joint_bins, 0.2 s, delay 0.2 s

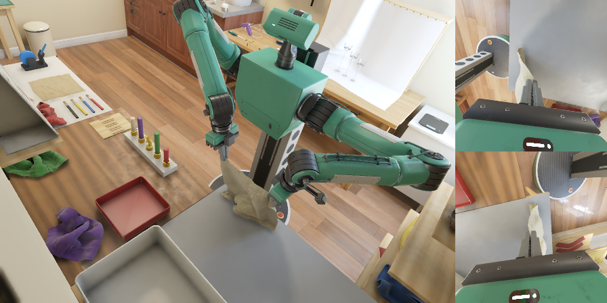R joints 134 0 -124 98 -33 54 -24, 467 111 1038, -11 16 -98, -99 0 11, 2. L joints 131 69 -123 114 116 -88 132, 475 359 1038, -9 -17 -98, 100 1 -10, 2. Torso joints 583. Base. Camera 1036 571 1727, -58 -46 -67, -71 69 14

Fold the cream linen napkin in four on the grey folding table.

115 126 124 114 125 132 120 0 112 119 132 114 126 134 121 0 128 128 128 128
